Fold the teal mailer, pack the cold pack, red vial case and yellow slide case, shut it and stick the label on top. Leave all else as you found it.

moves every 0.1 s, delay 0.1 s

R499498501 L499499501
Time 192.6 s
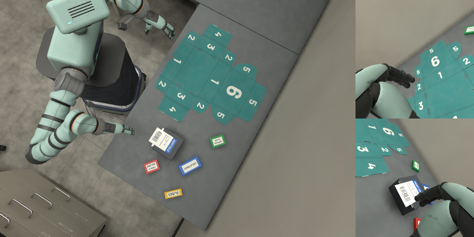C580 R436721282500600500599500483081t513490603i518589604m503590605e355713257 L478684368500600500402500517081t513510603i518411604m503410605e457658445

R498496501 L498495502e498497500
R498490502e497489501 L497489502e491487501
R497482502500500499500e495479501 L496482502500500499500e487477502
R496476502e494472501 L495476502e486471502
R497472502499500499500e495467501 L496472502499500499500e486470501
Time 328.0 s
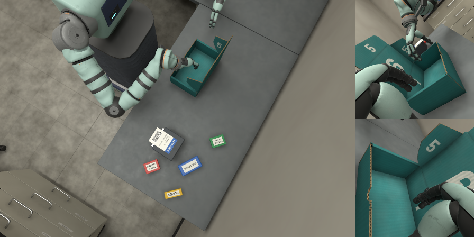C580 R500741356501600501599499515076t513495605i517583605m503584605e425717303 L542733422491595470527531591070t513502604i517420605m504420605e506712508

R468495470500520501500 L528498546500506500500
R481496466500519501500e475496490 L527498546500506500500
R497498460500519501500 L527498546501506500500
R510499456499519501500 L525498542501506500500
R517500453499519501500 L515499525
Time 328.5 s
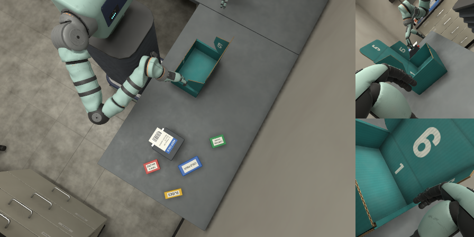C580 R494739336500600501598500478076t513495605i517583605m503584605e413714297 L557732446487595471537532587070t513502604i517420605m504419605e509704510

R520499452500519500500
R520499452500520499500 L499498501501500499500
R520498452499520499500 L498498500
R520499453499519500500
R521499453499519500500
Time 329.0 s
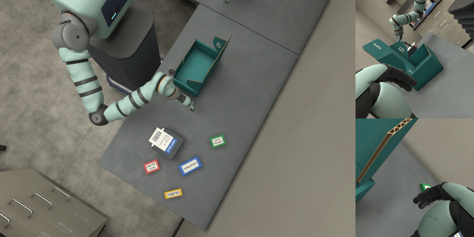C580 R505739310500600501583501445076t513495605i517583605m503584605e417711296 L558733448487595472538531587070t513502604i517420605m504419605e510703510

R522499453499519500500
R521499453499519500500
R521499453499519499500
R521498453499519499500
R521498453499519499500
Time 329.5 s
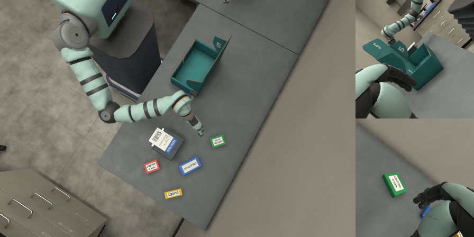C580 R518740283499600501558501419076t513495605i517583605m503584605e430707299 L558733448487595472538531587070t513502604i517420605m504419605e510703510

R519499458499517499500
R510499475499510500500
hold
R499498500
hold
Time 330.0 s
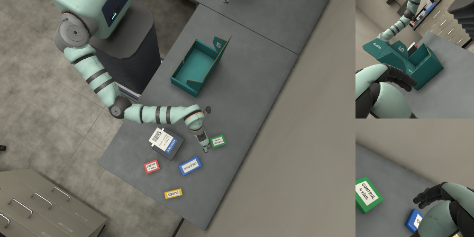C580 R523740272499600500544501410076t513495605i517583605m503584605e438703302 L558733448487595472538531587070t513502604i517420605m504419605e510703510

R499499500
hold
L498498499
L497498499
hold
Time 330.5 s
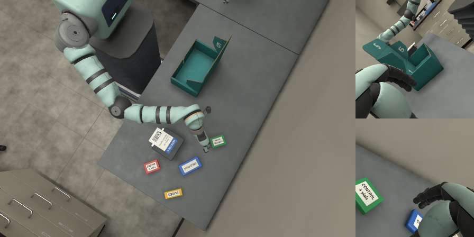C580 R523740272499600500545500410076t513495605i517583605m503584605e438703302 L558733448487595472538531587070t513502604i517420605m504419605e509703511

hold
hold
B501495500
B503483500
B505468500
B506455501
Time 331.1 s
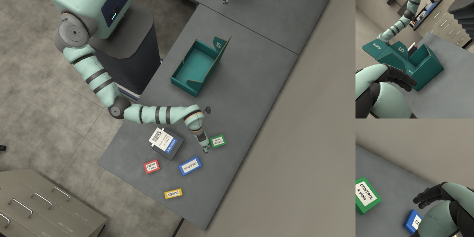C580 R521739267499600499545500411076t513495605i517583605m503584605e436703295 L556733443487595471538532587070t513502604i517420605m504419605e507703504

B507449501
B507450500
B506458500
B505471500
B502487500
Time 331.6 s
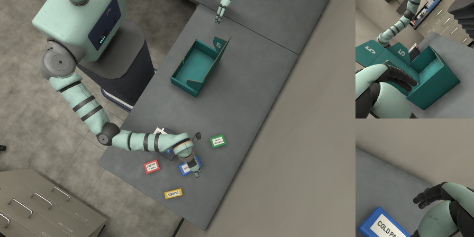C580 R512740242500600501545501411076t513495605i517583605m503584605e427703273 L546732418488595472538530587070t513502604i517420605m504419605e498703482

hold
hold
hold
hold
hold
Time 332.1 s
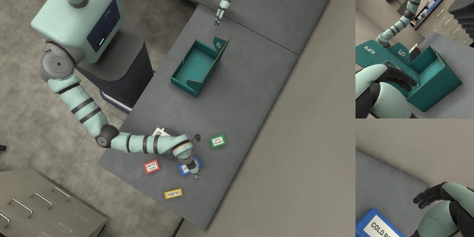C580 R512739243499600500545500411076t513495605i517583605m503584605e427703272 L546733420487595471538531587070t513502604i517420605m504419605e498703481

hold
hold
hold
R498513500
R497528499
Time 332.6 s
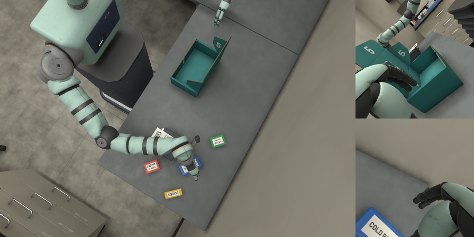C580 R512740242499600500545500411076t513495605i517583605m503584605e427704272 L546733419487595472538531587070t513502604i517420605m504419605e498703481

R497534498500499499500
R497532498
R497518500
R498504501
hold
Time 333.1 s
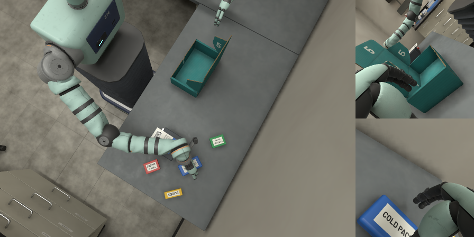C580 R511755242500600500545500411076t513495605i517583605m503584605e426708274 L546733418487595472538531587070t513502604i517420605m504419605e498703481

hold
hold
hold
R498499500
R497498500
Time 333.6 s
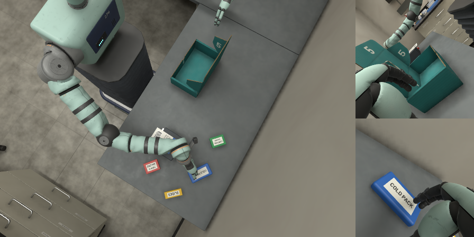C580 R511755242500600500545500411076t513495605i517583605m503584605e426708274 L546733419487595472538531587070t513502604i517420605m504419605e498703481

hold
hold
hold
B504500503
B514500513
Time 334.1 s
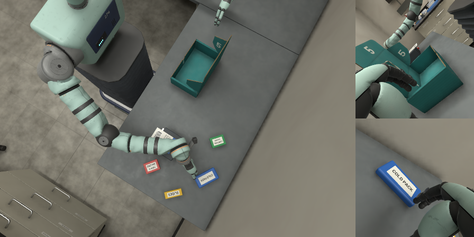C580 R511755242500600500546500411076t513495605i517583605m503584605e426708274 L546732419488595472538531587070t513502604i517420605m504419605e498703481

R500500499 B525499523
B529499526
B522500520
hold
hold
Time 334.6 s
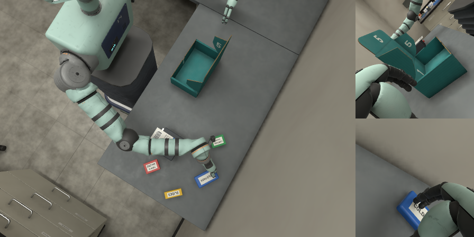C580 R533756244499600500552501414076t513495605i517583605m503584605e444709270 L555734423489595471531531590070t513502604i517420605m504419605e501703482

hold
hold
hold
hold
hold
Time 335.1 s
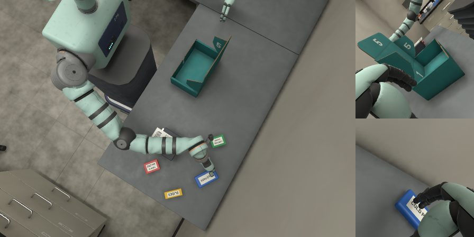C580 R531755244500600500552500414076t513495605i517583605m503584605e444708271 L553733423489595471532531590070t513502604i517420605m504419605e501703482

hold
hold
hold
R498499483500503500500
R499500467500505500500
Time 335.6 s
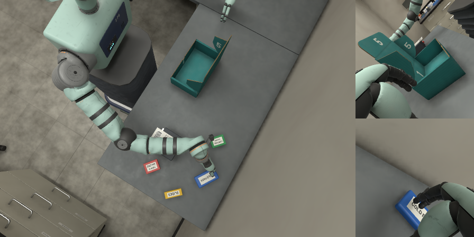C580 R531755242500600500550500413076t513495605i517583605m503584605e444708271 L553732424490595471532531590070t513502604i517420605m504419605e500703482

R498499462500506500500
R496499464500506500500
R496498478
R497497493499501499500
hold
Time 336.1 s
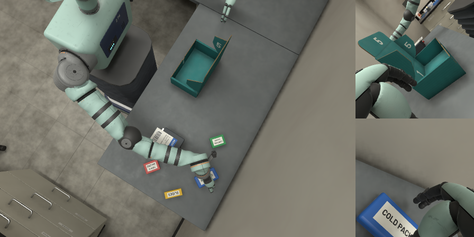C580 R530755227500600500544500410076t513495605i517583605m503584605e448703272 L553733423490595471532531590070t513502604i517420605m504419605e500703482

hold
R499499501
hold
R499499501
R500499501
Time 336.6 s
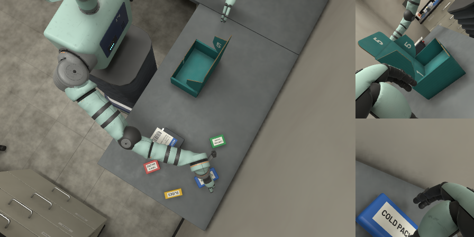C580 R530755228500600500543500410076t512495605i517583605m503584605e448703272 L553733423489595471532531590070t513502604i517420605m504419605e500703482

hold
R498498501
hold
hold
R498508500500499500500t500504500i500495500m500495500
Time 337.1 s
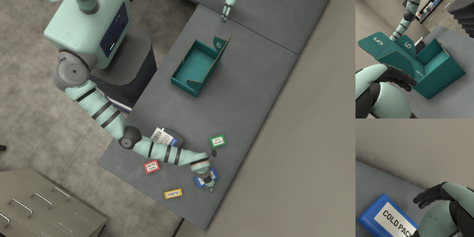C580 R530755228500600500543500410076t513495605i517583605m503584605e449703272 L553733423489595471532531590070t513502604i517420605m504419605e500703482

R499518500500498500500
R499520500t500504500i500495500m500495500
R498516501t500504500i500495500m500495500
R498508500t500504500i500495500m500495500
R498502500t500504500i500495500m500495500
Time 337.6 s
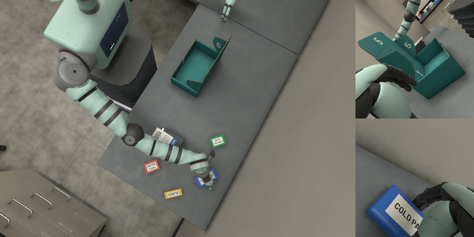C580 R531764228500600500545500411062t513501605i517575605m503577605e451705275 L553733423489595471532531590070t513502604i517420605m504419605e500703482

Rt500504500i500495500m500495500
Rt500504500i501500500m500495500
Rt500504500i500501500m500495500
Rt500499500i500499500m501500500
Rt500507500i500494500m500498500
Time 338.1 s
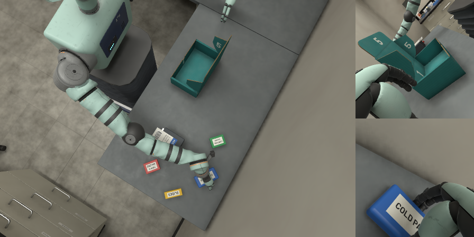C580 R531764228500600500545500411056t513504605i518573605m503572605e451705276 L553733423489595471532531590070t513502604i517420605m504419605e500703482

Rt500515499i500489499m500495499
Rt501520498i500487499m500493499
hold
Rt501521498i500486499m500492499
Rt501520498
hold
R498495501
R498483501
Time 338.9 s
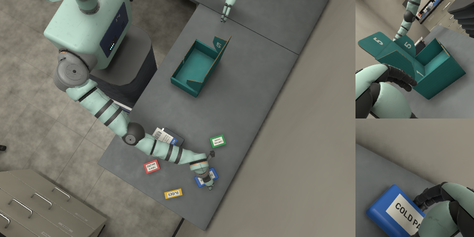C580 R531764228500600500545500411053t513506605i518571605m503571605e451705275 L553733423489595471532531590070t513502604i517420605m504419605e500703482

R498468501
R498456501
R498450500
R498448500e498481489
R498451500
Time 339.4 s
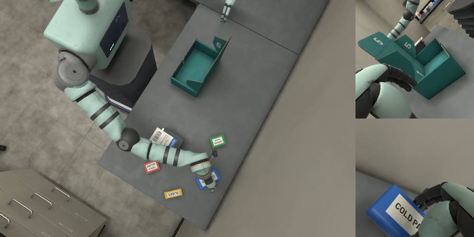C580 R531742228500600499545499411053t513506605i518571605m503571605e447699268 L553733423489595471532531590070t513502604i517420605m504419605e500703482

R498469500
hold
hold
hold
hold
hold
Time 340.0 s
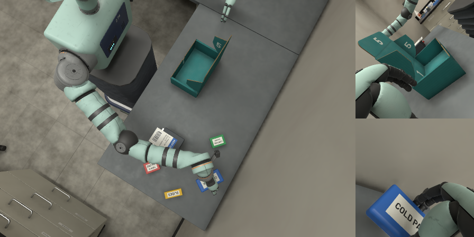C580 R530734228500600500545500411053t513506605i518571605m503571605e447696267 L553733423489595471532531590070t513502604i517420605m504419605e500703482

hold
R497497500
hold
R498498500
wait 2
B496500496
B484501487
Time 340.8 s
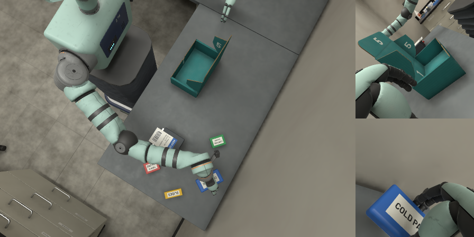C580 R530734228500600500545500411053t513506605i518571605m503571605e445696267 L553733423489595471532531590070t513502604i517420605m504419605e500703482

B472502477
B469502474
B477501480
hold
hold
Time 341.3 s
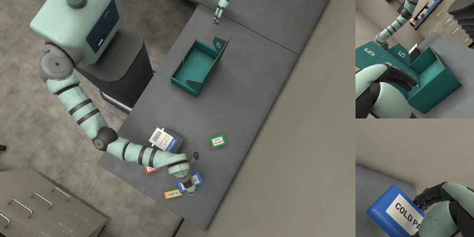C580 R505732226501600499538499408053t513506605i518571605m503571605e427696271 L542731420488595471539531587070t513502604i517420605m504419605e497703482

hold
Rt502521498i499487499
hold
hold
hold
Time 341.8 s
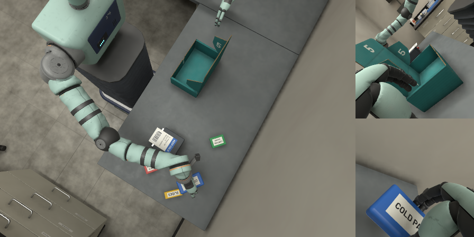C580 R508734225500600500538500408053t513506605i518571605m503571605e427696270 L546733419487595472538531587070t513502604i517420605m504419605e497703482

hold
hold
hold
R494498523500497500500
R489498546500494500500
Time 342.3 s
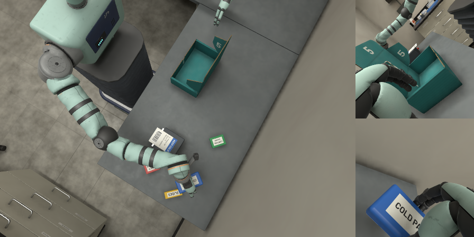C580 R508734227500600500539500408053t513506605i518571605m503571605e425698270 L546733419487595472538531587070t513502604i517420605m504419605e497703482

R487498554500492500500
R489499554501492500500
R490500554501492500500
R490501554501492500500e493513503
R490500553501493501500e496511504
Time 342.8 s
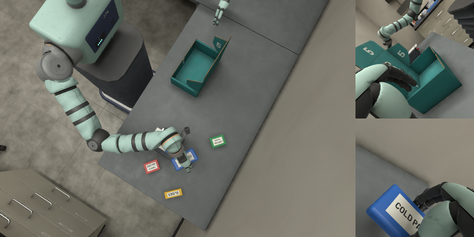C580 R503735256501600499552499415053t514506605i518571605m503571605e416709270 L545733419487595472538531587070t513502604i517420605m504419605e497703482

R489500553501493501500
R489500554501492500500
R490499554500492500500t500520498
R490500554500492501500
R490500554501492501500
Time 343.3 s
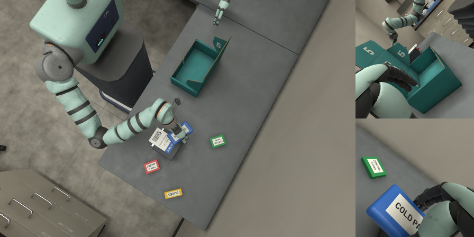C580 R498735285501600499564499423053t513506605i518571605m503571605e417716275 L545733419487595472538531587070t513502604i517420605m504419605e497703482

R489500554501492500500
R489500554501492500500
R489499554501492501500
R490499554501493501500e518504518
R490499553500493500500e522491510
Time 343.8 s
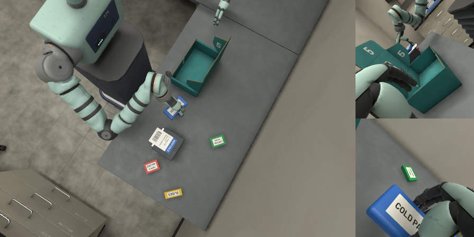C580 R492736314500600500574500433053t513506605i518571605m503571605e425721284 L545733419487595472538531587070t513502604i517420605m504419605e497703482

R490499553500492500500e528477504
R492500553501492500500e534468505
R496500552501493500500e537464512
R508500549501495501500e538468522
R521501545501496501500e532483533
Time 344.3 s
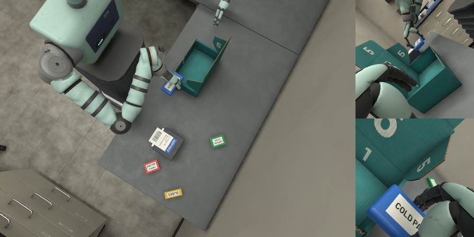C580 R490737343501600499583499444053t513506605i518571605m503571605e443705291 L545733419487595472538531587070t513502604i517420605m504419605e497703482

R532502539
R539503534
R541503532
R541503531
R542503531 L498498500
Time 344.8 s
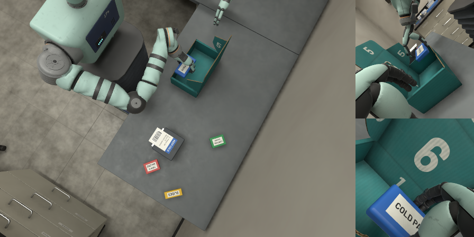C580 R510740364499600499584501446053t513506605i518571605m503571605e455703314 L545733419487595472538531587070t513502604i517420605m504419605e497703482

R539502530e516477543
R524500518e511479526
hold
hold
R499497498
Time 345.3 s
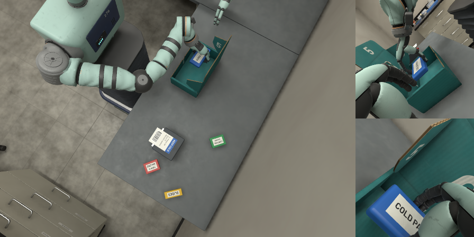C580 R523742374499600500584501446053t513506605i518571605m503571605e459697325 L545733419487595472538531587070t513502604i517420605m504419605e497703482

hold
R499501500
R499518501t499521498m501492499e501497503
R499536501e502494506
R499540500500499499500e502496509
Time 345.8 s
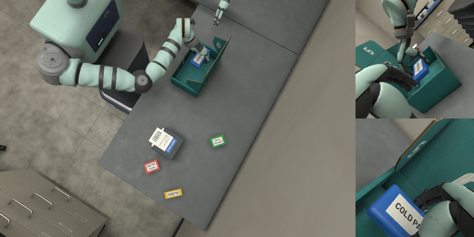C580 R523751374500600500584500446053t512506605i518571605m504571605e459696327 L545733419487595472538531587070t513502604i517420605m504419605e497703482

R499536499e499504510
R499525499e498508509
R498515499t502520498
R498506499
hold
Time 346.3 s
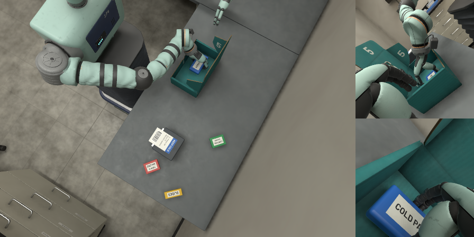C580 R524764374500600500584500446053t511506605i518571605m504571605e459698330 L545733419487595472538531587070t513502604i517420605m504419605e497703482

R498498500
hold
Rt502516499i499490499m500494499
Rt500505500i500497500m500498500
R499497500t500499500i500501500m500501500
Rt500499500i500501500
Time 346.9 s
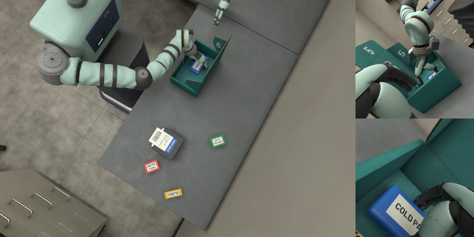C580 R524764374500600500584500446055t512504604i518571605m504572605e459698330 L545733419487595472538531587070t513502604i517420605m504419605e497703482

R498493499t500499500i500502500m500502500
R498474499t500498500i500502500m500503500
R497454499t500495500i500507500m500506500e509467491
R490451493500502500500t500494500i500507500m500507500e509461484
R481459486500503501500t500496500i500506500e504470476
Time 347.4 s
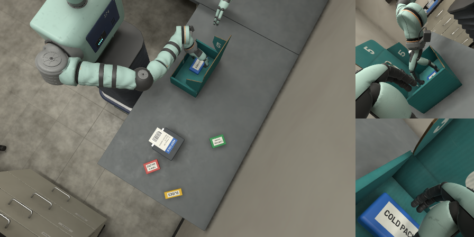C580 R523751374501600500584499446064t512500605i518576606m504577605e461687324 L545733419487595472538531587070t513502604i517420605m504419605e497703482

R470474477500504501500e498481467
R460487470500505501500t501500500e494486462
R455494467500506501500
R455495466500506501500
R457495465499506501500
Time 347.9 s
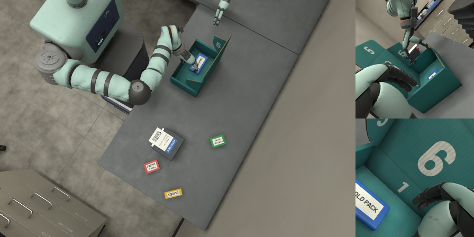C580 R504741359501600501579500439070t513498605i518581606m504580605e458678304 L545733419487595472538531587070t513502604i517420605m504419605e497703482

R459495463499507501500
R465495457500507501500
R473496452500507501500
R479497448499506501500e470502458
R484497446499506501500e465507459
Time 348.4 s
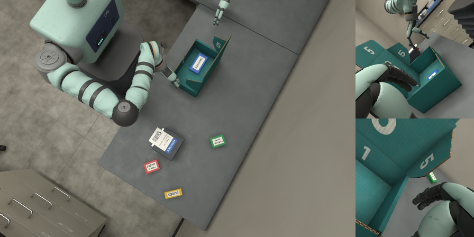C580 R486739337501600501572500430070t513498605i518581606m504580605e445672283 L545733419487595472538531587070t513502604i517420605m504419605e497703482

R486497446500506501500
R486497447500506501500
R486497447499506500500
R487496447499506500500
R487496446499506500500
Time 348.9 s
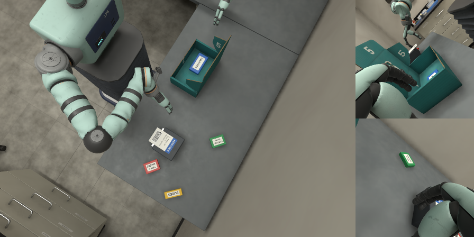C580 R479738307500600500564500423070t513498605i518581606m504580605e422672264 L545733419487595472538531587070t513502604i517420605m504419605e497703482

R487496447500506500500
R487497447500506500500
R487497447499506500500
R487496447499506500500
R487496447500506500500
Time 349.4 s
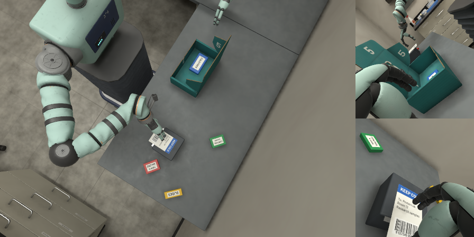C580 R472736278500600500555500416070t513498605i518581606m504581605e399668256 L545733419487595472538531587070t513502604i517420605m504419605e497703482

R487496447500506500500
R487497448499506500500
R487500449499506499500
R488506452499506499500
R491520465500507500500
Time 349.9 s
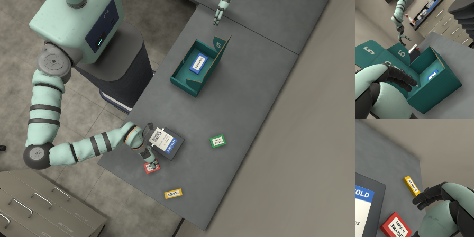C580 R466736249500600500545500411070t513498605i518581605m504581605e385667255 L545733419487595472538531587070t513502604i517420605m504419605e497703482

R494533479500507500500
R497540491499505500500e514519499
R499539498499504500500
R499524501500503500500
hold
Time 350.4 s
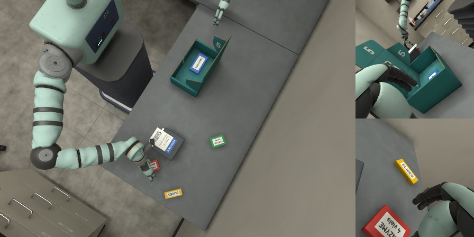C580 R464755240499600500536500407070t513498605i518581606m504581605e389675255 L545733419487595472538531587070t513502604i517420605m504419605e497703482

R499499501
hold
R499500501t500503500i500498500m500497500
R500508500t500505500i500496500m500495500
R500517499i500496500
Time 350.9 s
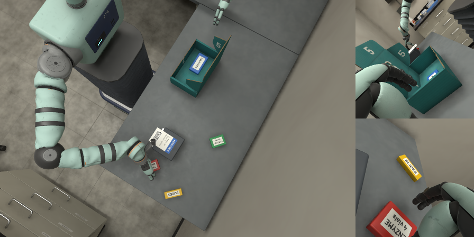C580 R464756241500600500535501406068t513499605i518580606m504579605e390676255 L545733419487595472538531587070t513502604i517420605m504419605e497703482

R499519499t500505500i500496500m500495500
R499516501t500505500i500496500m500495500
R499509501i500496500m500495500
Rt500504500i500496500m500495500
R499499500t500504500i500496500m500495500
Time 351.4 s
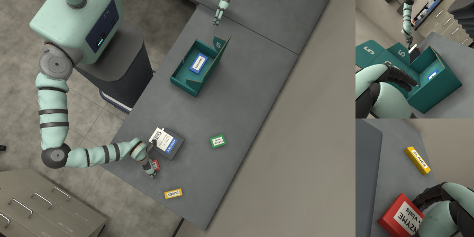C580 R464765240499600500535501406054t513506605i518573605m504572605e392681255 L545733419487595472538531587070t513502604i517420605m504419605e497703482

Rt500504500i500496500m500495500
Rt500499500i500496500m499500500
Ri500495500
Rt500503500i500499500m500499500
Rt500512499i500496499m500496499
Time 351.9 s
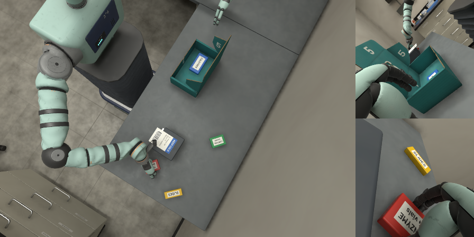C580 R464765240500600500535500406051t513506605i518568606m503570605e392681255 L545733419487595472538531587070t513502604i517420605m504419605e497703482

Rt501520498i500492499m500494499
Rt501521498i500488499m500493499
Rt501520497i500487498m500491498
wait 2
R499496500t501520497
R499483500
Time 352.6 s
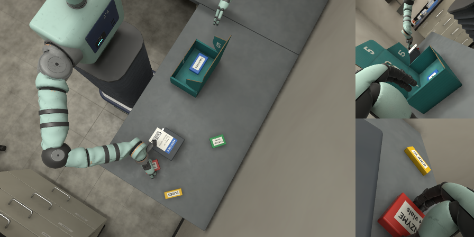C580 R464764240500600500535501406047t513509605i518568605m503568605e392681255 L545733419487595472538531587070t513502604i517420605m504419605e497703482

R499468500
R499456501
R499450503e491473500
R501450510500498500500e493474501
R504457520500496500500
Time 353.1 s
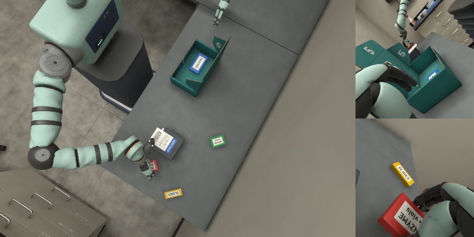C580 R464742242500600500536500407047t513509605i518568605m503568605e386668255 L545733419487595472538531587070t513502604i517420605m504419605e497703482

R507472534500494500500
R509488545500493500500
R510497550500492500500
R511500551500491500500
R511500551501491500500
